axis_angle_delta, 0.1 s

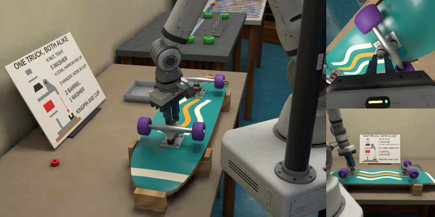R 302 278 958, 20 -16 -97, -32 92 -22, 18. Base. Camera -651 718 1489, 83 -36 -43, -41 -91 -3

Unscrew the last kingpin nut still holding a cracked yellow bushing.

position: 0.0 0.0 0.1; rotation: 0.20 -0.23 -0.95 2.7; gripper: 2.8
base: 0.0 0.0 0.0
